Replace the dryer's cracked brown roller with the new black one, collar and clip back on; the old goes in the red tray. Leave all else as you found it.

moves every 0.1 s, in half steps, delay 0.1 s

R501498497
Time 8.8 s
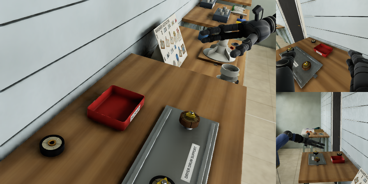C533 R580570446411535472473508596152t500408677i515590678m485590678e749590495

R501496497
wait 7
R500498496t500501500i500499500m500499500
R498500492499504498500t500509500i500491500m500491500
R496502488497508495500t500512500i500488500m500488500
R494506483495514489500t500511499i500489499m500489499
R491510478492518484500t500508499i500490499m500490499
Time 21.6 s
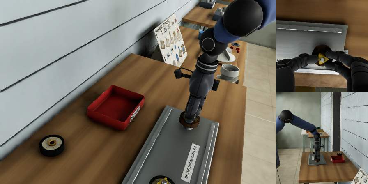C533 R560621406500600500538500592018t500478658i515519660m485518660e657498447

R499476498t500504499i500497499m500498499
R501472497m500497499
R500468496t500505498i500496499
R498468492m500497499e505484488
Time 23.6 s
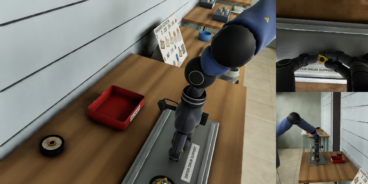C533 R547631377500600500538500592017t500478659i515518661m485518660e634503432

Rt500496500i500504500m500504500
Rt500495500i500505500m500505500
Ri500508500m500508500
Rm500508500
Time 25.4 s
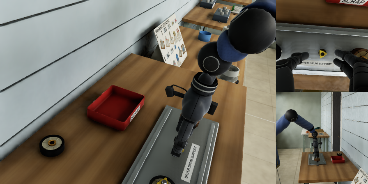C533 R548618377491599505538499593077t500448676i515547676m485547676e641496431

R518456531520496535500
R519474533520496535500
R519486537519498533500i500501500
R519492542519498533500
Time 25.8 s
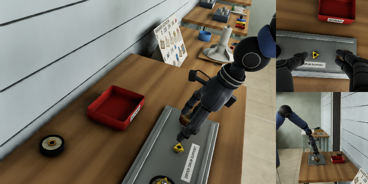C533 R551610385466592518536495593082t500447677i515551678m485552678e654487433

R521496546520496535500
R523498549520496535500e539492520
R524498548520496535500
R523500546520498535500
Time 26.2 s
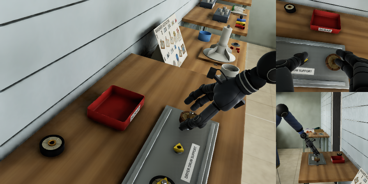C533 R554609395445578529536491593083t500447677i515552678m485552678e664484437

R521500546519498533500
R518498540516498528500
R514498531513498521500
R509498518510500515500
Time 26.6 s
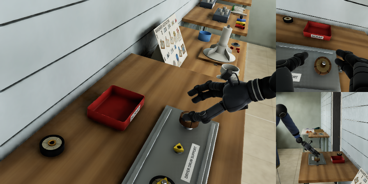C533 R558608405429561536536487592083t500447677i515552678m485552678e667485440

R504500507506500508500
R502498499
hold
hold
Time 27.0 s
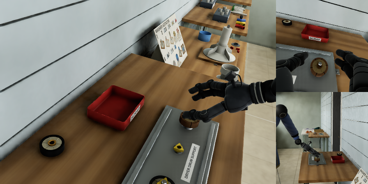C533 R559608407426556538536486592083t500447677i515552678m485552678e667486441

R501514497e487508500
R500532496e473516500
R500550496e459526503
R501554497t500504500i500496500m500496500
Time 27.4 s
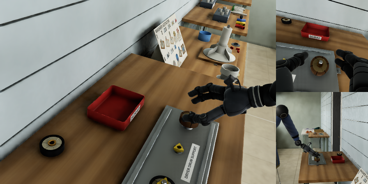C533 R559613407426556538536486592083t500447677i515552678m485552678e664487440

R503546496t500511492i500488490m500488490
R503532496t500512489i500488489m500488489
R503516496t500507496i500497500m500497500
Rt500504501i500499502m500498502
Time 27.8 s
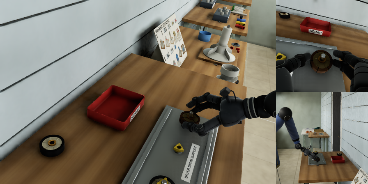C533 R559622407426556538536486592061t500457669i515540669m485541669e656492440

R501498497t500507502i500496502m500494502
Rt500509499i500492498m500491498
Ri500494499
Rt500509497i500496498m500492497
